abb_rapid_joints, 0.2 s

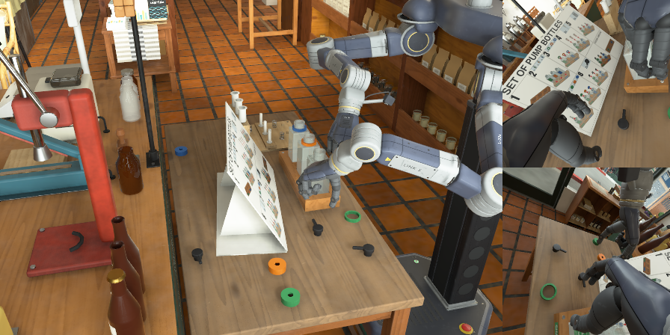R joints 18 78 -90 103 59 -61 32, 411 84 159, 0 0 -100, 54 84 0, 61, tips 15 9 125, 24 85 126, 6 85 125, -10 41 66, -22 39 60. L joints 55 60 -67 86 76 -75 -30, 536 220 149, 0 -1 -100, -64 77 0, 57, tips 15 -11 124, 24 -83 126, 7 -83 126, -10 -40 66, -21 -39 60. Torso joints 600. Base. Camera 908 1175 861, -17 -84 -52, -98 21 -2
T_ROB_R: MoveAbsJ [18.1,77.7,-89.9,103.4,59.1,-60.6,32.2], vmax, fine, tool0;
T_ROB_R: g_MoveTo 61.0;
T_ROB_R: Set_thumb [15.0,9.0,124.5];
T_ROB_R: Set_index [23.6,85.0,125.5];
T_ROB_R: Set_middle [6.2,85.0,125.1];
T_ROB_R: Set_ring [-9.7,40.5,65.9];
T_ROB_R: Set_little [-21.5,39.2,60.1];
T_ROB_L: MoveAbsJ [54.7,60.2,-67.2,86.2,75.6,-75.2,-29.6], vmax, fine, tool0;
T_ROB_L: g_MoveTo 57.5;
T_ROB_L: Set_thumb [15.0,-10.7,124.4];
T_ROB_L: Set_index [23.7,-82.9,125.6];
T_ROB_L: Set_middle [6.6,-83.4,125.6];
T_ROB_L: Set_ring [-9.9,-40.3,66.2];
T_ROB_L: Set_little [-21.1,-39.5,59.9];
Set_torso [599.7];
Set_base [0.0,0.0,0.0];

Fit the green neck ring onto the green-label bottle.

T_ROB_R: MoveAbsJ [11.5,72.0,-93.7,98.5,51.0,-57.7,35.4], vmax, fine, tool0;
T_ROB_R: g_MoveTo 60.9;
T_ROB_R: Set_thumb [15.1,9.1,124.5];
T_ROB_R: Set_index [23.4,85.4,125.5];
T_ROB_R: Set_little [-21.4,39.2,60.2];
T_ROB_L: MoveAbsJ [54.8,59.8,-67.6,86.1,75.2,-74.7,-29.8], vmax, fine, tool0;
T_ROB_L: g_MoveTo 57.8;
T_ROB_L: Set_thumb [15.1,-9.9,124.4];
T_ROB_L: Set_index [23.6,-83.1,125.6];
T_ROB_L: Set_ring [-9.9,-40.3,65.7];
T_ROB_L: Set_little [-21.7,-39.6,59.5];
Set_base [-0.1,0.0,0.0];
